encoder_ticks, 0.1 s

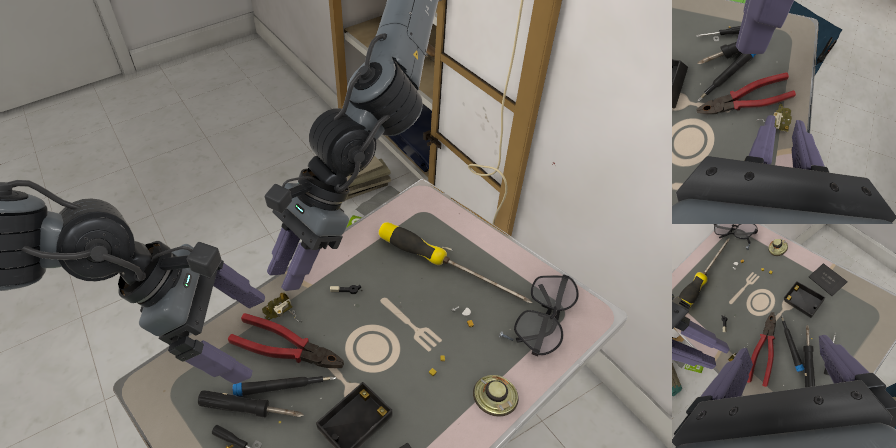R joints 19 38 -67 103 -25 -35 -138, 364 -33 114, 30 49 -82, 85 -52 0, 94. L joints 2 38 -54 100 -34 -25 -167, 264 60 59, 10 -56 -82, -99 -17 0, 26. Torso joints 464. Base. Camera 768 -78 686, -63 28 -72, 48 88 -8
2267,2478,1284,3219,1767,1653,477,94,2073,2483,1430,3181,1665,1759,153,26,464,0,0,2048

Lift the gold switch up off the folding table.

2267,2479,1284,3219,1767,1653,477,94,2081,2481,1418,3174,1673,1762,156,26,464,0,0,2048
